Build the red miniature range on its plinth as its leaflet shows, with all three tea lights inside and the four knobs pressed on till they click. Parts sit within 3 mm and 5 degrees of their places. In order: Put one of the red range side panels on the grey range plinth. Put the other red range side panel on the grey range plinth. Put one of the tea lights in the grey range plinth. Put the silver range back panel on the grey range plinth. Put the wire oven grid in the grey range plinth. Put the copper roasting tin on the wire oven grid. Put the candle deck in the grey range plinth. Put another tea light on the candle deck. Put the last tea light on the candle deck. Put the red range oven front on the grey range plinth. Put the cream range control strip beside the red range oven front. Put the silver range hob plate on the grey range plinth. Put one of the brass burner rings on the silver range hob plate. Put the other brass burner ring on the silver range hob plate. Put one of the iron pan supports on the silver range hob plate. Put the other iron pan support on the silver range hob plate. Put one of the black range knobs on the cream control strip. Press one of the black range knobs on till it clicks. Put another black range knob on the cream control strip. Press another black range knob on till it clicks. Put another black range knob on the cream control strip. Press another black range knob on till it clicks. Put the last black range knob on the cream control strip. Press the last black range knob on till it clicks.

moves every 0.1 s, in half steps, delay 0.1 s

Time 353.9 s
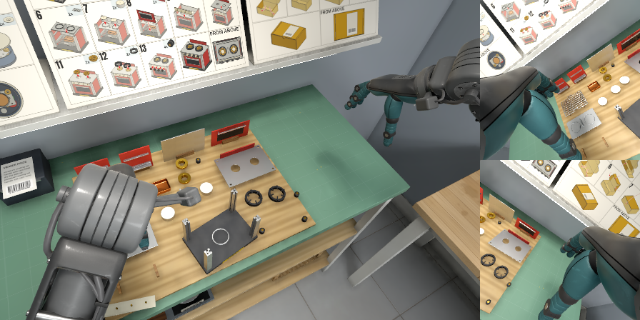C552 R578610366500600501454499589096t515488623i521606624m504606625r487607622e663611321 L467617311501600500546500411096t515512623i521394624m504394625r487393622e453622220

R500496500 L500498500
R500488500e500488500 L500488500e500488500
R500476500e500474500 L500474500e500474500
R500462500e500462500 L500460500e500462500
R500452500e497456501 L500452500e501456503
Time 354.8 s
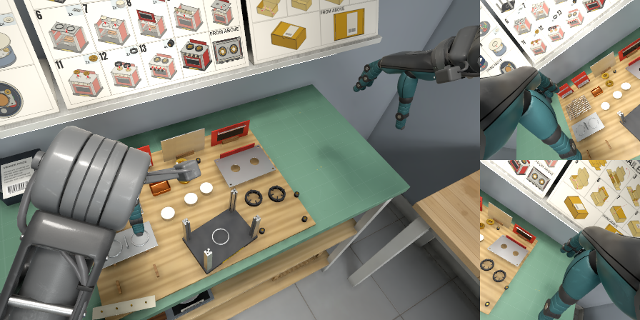C552 R578595366500600501454499589096t515488623i521606624m504606625r487607622e663597321 L467602311501600500546500411096t515512623i521394624m504394625r487393622e453608221

R500456500e500456500 L500458500e500456500
R500456500e500456500 L500456500e500456500
R500456500e500456500 L500456500e500456500
R500458500e500456500 L500456500e500456500
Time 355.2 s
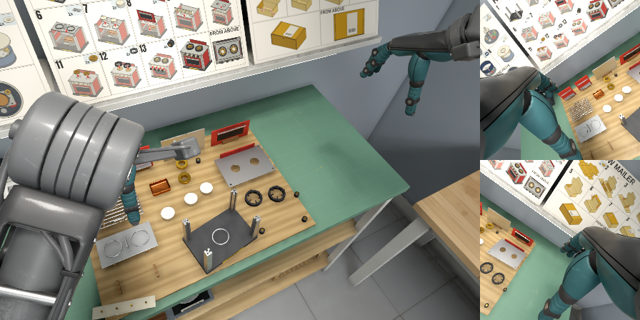C552 R578586366500600501454499589096t515488623i521606624m504606625r487607622e663588321 L467593311501600500546500411096t515512623i521394624m504394625r487393622e453599221

R500458500e500458500 L500458500e500458500
R500460500e500460500 L498460499e500460500
R500460500e500460500 L500460500e500460500
R500460500e500460500 L500460500e500458500
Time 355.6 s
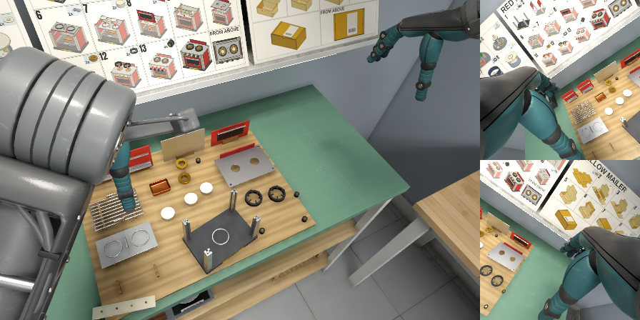C552 R578577366500600501454499589096t515488623i521606624m504606625r487607622e663579321 L467584310501600500546500411096t515512623i521394624m504394625r487393622e453590221

R500460500e500460500 L500460500e500458500
R500464500e500462500 L500466500e499462497
R500474500e504466500 L500474500e498468496
R500488500e504480500 L500486500e496482495
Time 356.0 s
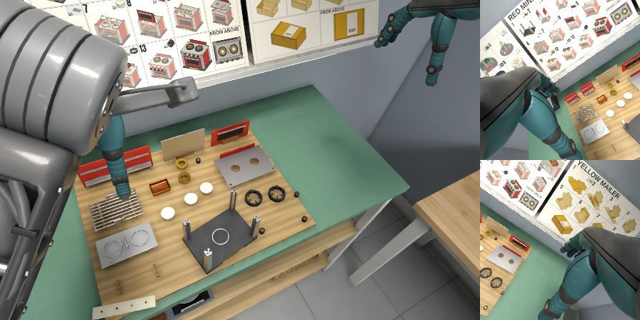C552 R578570366500600501454499589096t515488623i521606624m504606625r487607622e663573321 L467578311501600500546500411096t515512623i521394624m504394625r487393622e453584220

L500496500
R500502500
hold
hold
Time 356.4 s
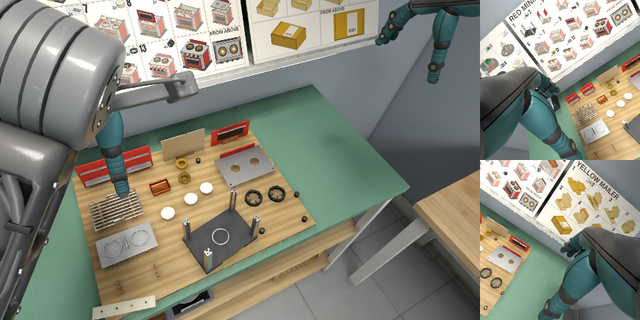C552 R578570366500600501454499589096t515488623i521606624m504606625r487607622e663571321 L467577311501600500546500411096t515512623i521394624m504394625r487393622e453582220

hold
R498500499
R493502496498498503500
R485506490495494508500
R476512485490492515500
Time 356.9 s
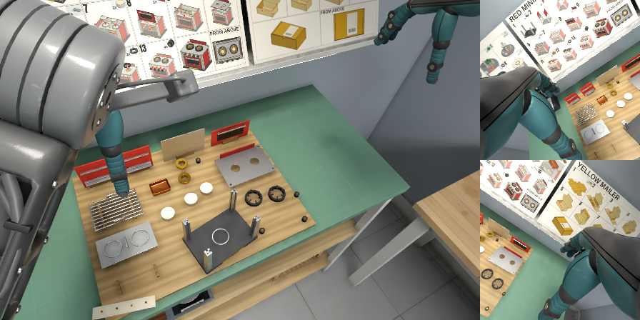C552 R577570365497600499453499588096t515488623i521606624m504606625r487607622e663571321 L467577311501600500546500411096t515512623i521394624m504394625r487393622e453582220

R468514480487488520500
R459516472484486525500
R453514463481484530500e508524498
R448512455475484536500e511528498
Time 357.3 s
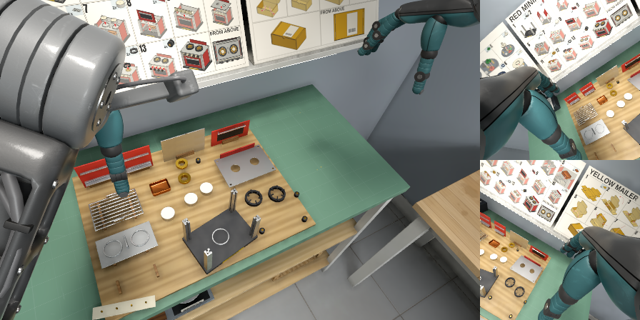C552 R568573359481597488445500583096t515488623i521606624m504606625r487607622e664576321 L467577311501600500546500411096t515512623i521394624m504394625r487393622e453582220

R447506450471484543500e512530496
R446498442465484549500e516538494
R450484440460486553500e517542492
R456472439452488557500e515546491
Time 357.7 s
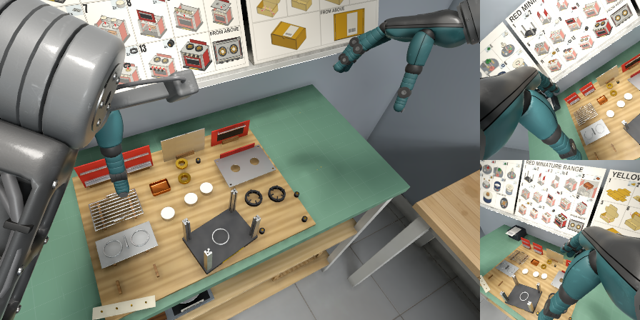C552 R556572346454581462436499577096t515488623i521606624m504606625r487607622e667583320 L467577311501600500546500411096t515512623i521394624m504394625r487393622e453582220

R464458442447490561500e520548487
R477444447442494562500e519548486
R490430460433498564500e523548482
R502424475423500565500e523550479
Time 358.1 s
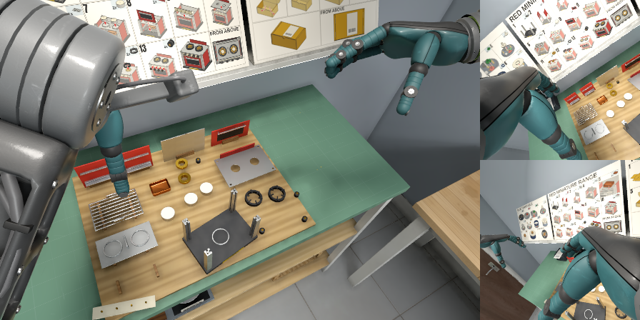C552 R550559334431534436432501573096t515488623i521606624m504606625r487607622e671593317 L467577311501600500546500411096t515512623i521394624m504394625r487393622e453582220

R514422492414502564500e521550478
R524426511405500561500e517552477
R534438533394498556500e513556475
R537456554382496551500e506554475
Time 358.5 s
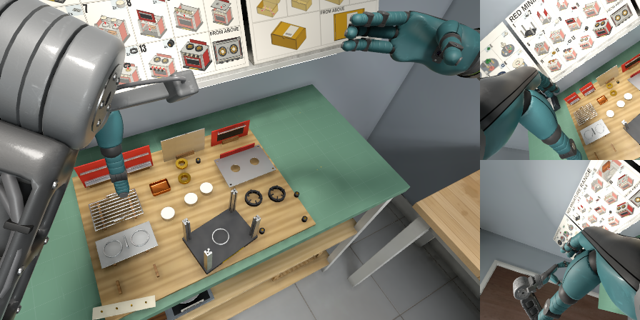C552 R554541336432459439428518567096t515488623i521606624m504606625r487607622e675603313 L467577311501600500546500411096t515512623i521394624m504394625r487393622e453582220

R537482576370492548500e504556474
R538514597362488545500e500556474
R533554613353486545500
R525594618347484543500
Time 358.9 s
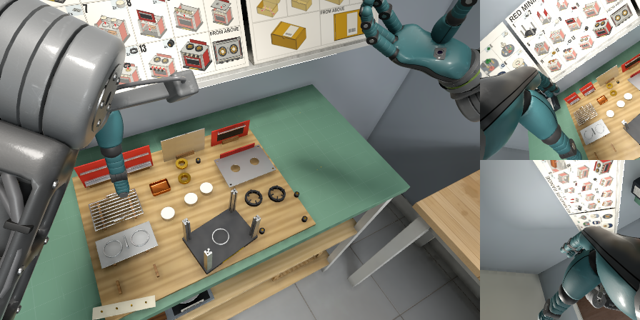C552 R563541357457410504414542530096t515488623i521606624m504606625r487607622e675614307 L467577311501600500546500411096t515512623i521394624m504394625r487393622e453582220

R516636609345484544500
R512668590345486544500
R505694563346490542500
R502704530349494540500
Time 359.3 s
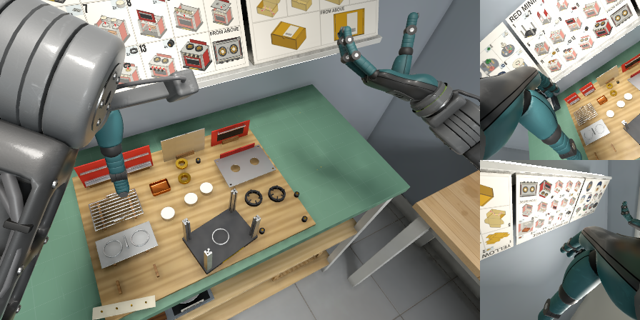C552 R566575379476453585403518483096t515488623i521606624m504606625r487607622e674624301 L467577311501600500546500411096t515512623i521394624m504394625r487393622e453582220

R501702498359498536500
R505688470369500531500e501540461
R512664448381504524500e506534461
R518638434392504517500e511526464
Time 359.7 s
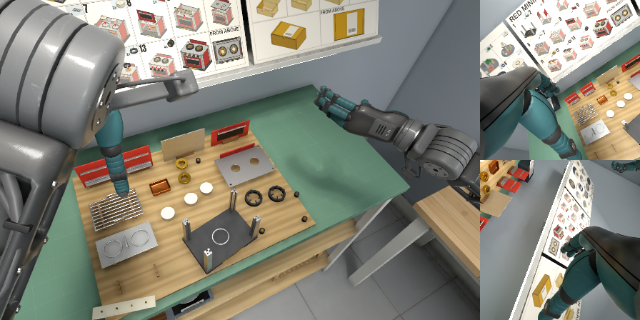C552 R568618375478537590404477486096t515488623i521606624m504606625r487607622e675632293 L467577310501600500546500411096t515512623i521394624m504394625r487393622e453582220

R521614426404504513500e514520466
R523592422415504510500e516514467
R526572422425504507500e515512469
R526554424434502503500e514508474
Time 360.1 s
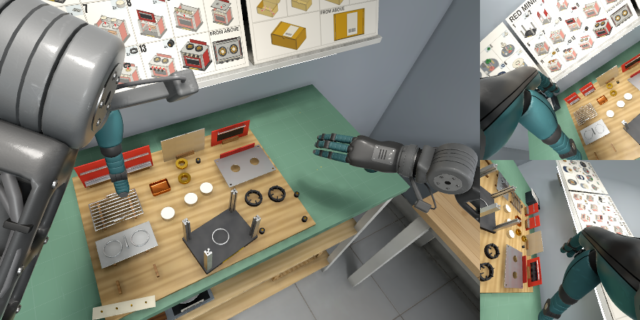C552 R572640358475581553406467507096t515488623i521606624m504606625r487607622e678636285 L467577311501600500546500411096t515512623i521394624m504394625r487393622e453582220

R523542430442500501500e512508477
R520532435450500501500e510504480
R517524442457500501500e509504482
R515516450465498499500e507502485
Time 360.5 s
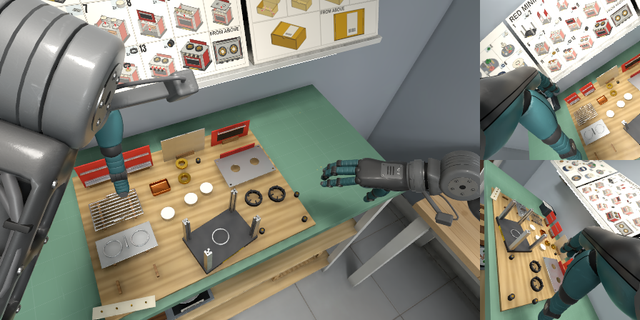C552 R577647343474594521406470519096t515488623i521606624m504606625r487607622e681637281 L467577310501600500546500411096t515512623i521394624m504394625r487393622e453582220

R512512463472498499500e506502490
R507508474481500500500e504502493
R505504484489500498500e503502495
Re501500498
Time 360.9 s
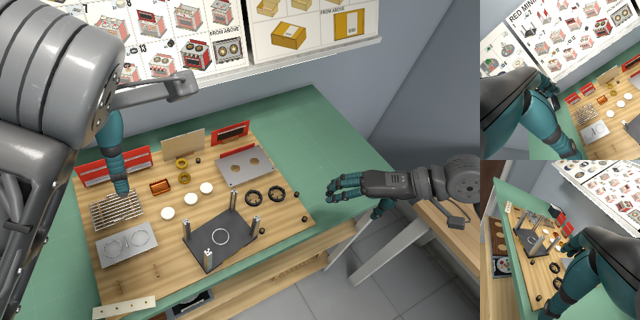C552 R579649336475597506406474522096t515488623i521606624m504606625r487607622e682638279 L467577310501600500546500411096t515512623i521394624m504394625r487393622e453582220

hold
hold
hold
L505520492502506501500
L511544479504512500500
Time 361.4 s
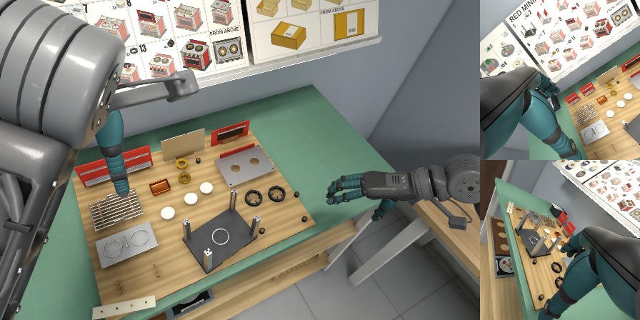C552 R579649336475597506406474522096t515488623i521606624m504606625r487607622e682638279 L467577311501600500546500411096t515512623i521394624m504394625r487393622e453582220

R501502498 L517572466507520500500
L521590459509524501500
L524600454511528502500
L524604451512528500500
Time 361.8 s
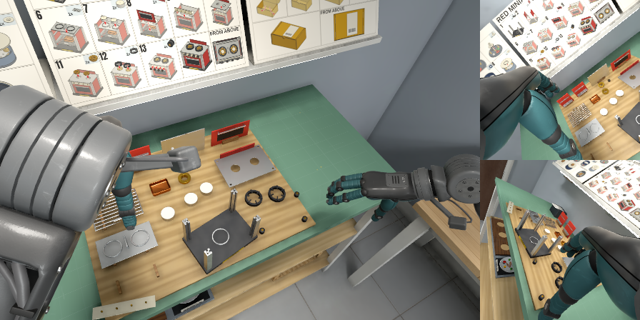C552 R579649336475597506406474522096t515488623i521606624m504606625r487607622e682638279 L471592304500600506532505405096t515512623i521394624m504394625r487393622e449593203

L524604451512528500500
L525604449510528499500
L527604451512530500500
L524604451511530502500
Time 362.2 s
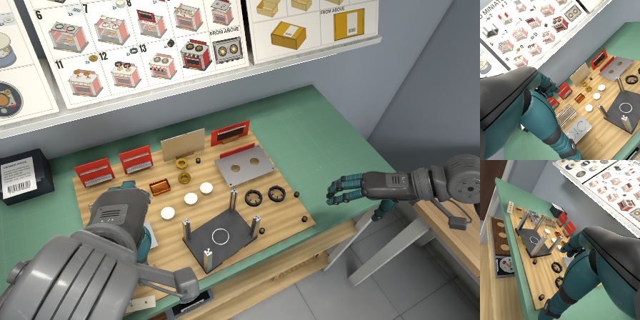C552 R579649336475597506406474522096t515488623i521606624m504606625r487607622e682638279 L476614294501599514512513402096t515512623i521394624m504394625r487393622e448596179

L524604451511530502500
L524602451512528500500
L524602454512528500500
L522594457509526501500
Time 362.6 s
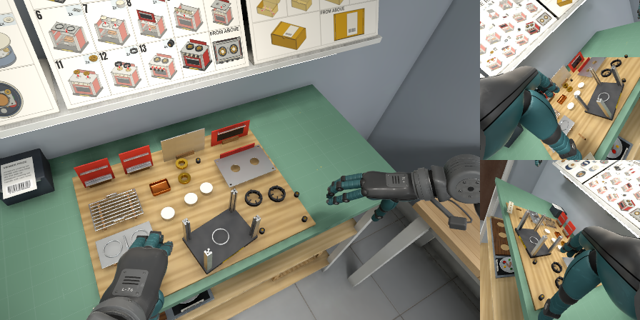C552 R579649336475597506406474522096t515488623i521606624m504606625r487607622e682638279 L481635284503598521491521403096t515512623i521394624m504394625r487393622e451589163

L520576465507520500500
L513552475504514500500
L506528487503508499500
hold
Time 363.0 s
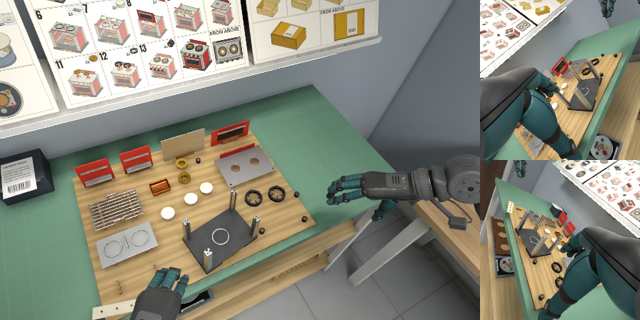C552 R579649336475597506406474522096t515488623i521606624m504606625r487607622e682638279 L485649278506597525478526406096t515512623i521394624m504394625r487393622e451587160

L498500499500500500500
hold
L500500500
hold
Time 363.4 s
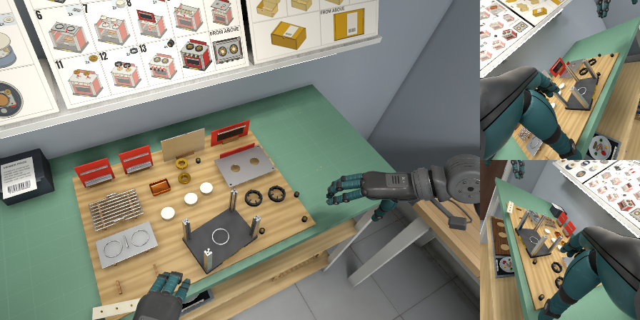C552 R579649336475597506406475522096t515488623i521606624m504606625r487607622e682638279 L485649278506597525478526406096t515512623i521394624m504394625r487393622e451587160

B501500500
B507500502
B519500505
B534500509
B548500513
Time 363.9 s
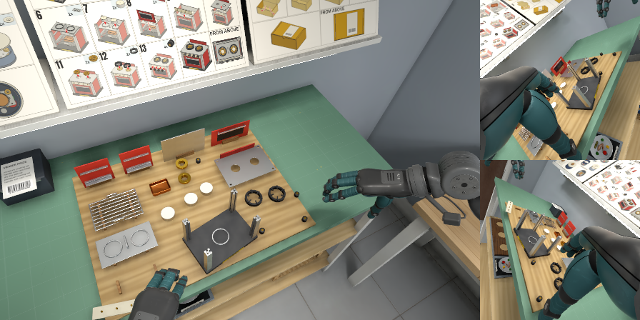C552 R574650342475597506406475521096t515488623i521606624m504606625r487607622e678638286 L481649282506597525479526406096t515512623i521394624m504394625r487393622e449587164

B557499515
R498498503499500502500 B563498517
B565498517
B564497517
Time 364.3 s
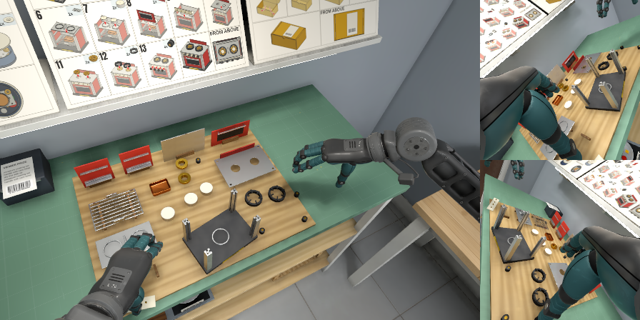C552 R557649364474597504405474516096t515488623i521606624m504606625r487607622e663638312 L467649300505597526484526405096t515512623i521394624m504394625r487393622e440587180

B558496516
B550496514
B538497511
B525498507
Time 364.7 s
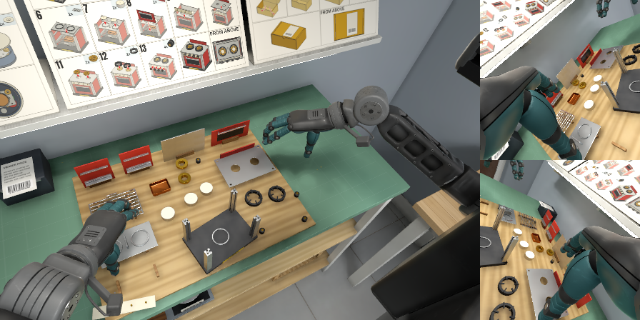C552 R541649382474597503404474513096t515488623i521606624m504606625r487607622e650638335 L454649315503597526488526404096t515512623i521394624m504394625r487393622e433587194

hold
hold
hold
hold
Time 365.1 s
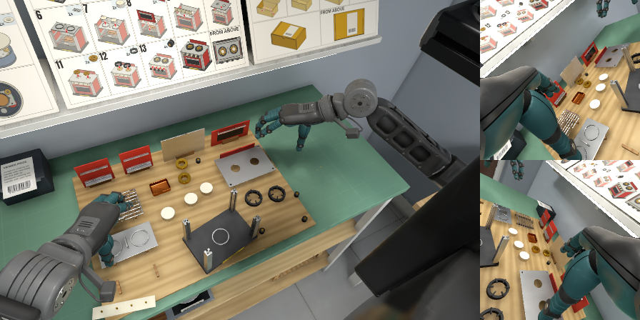C552 R540650384474597503404474512096t515488623i521606624m504606625r487607622e648638338 L453649316503597525488526404096t515512623i521394624m504394625r487393622e432587195

hold
hold
hold
hold
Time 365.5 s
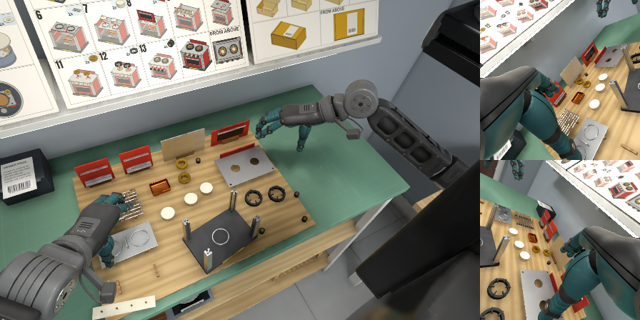C552 R540649384474597503404474512096t515488623i521606624m504606625r487607622e648638338 L453649316503597526488526404096t515512623i521394624m504394625r487393622e432587195

Li501500500r500508501
Li502500500m501500500r500538496
Li502500500m502500500r502562471
Lr502551451
Lr503524456
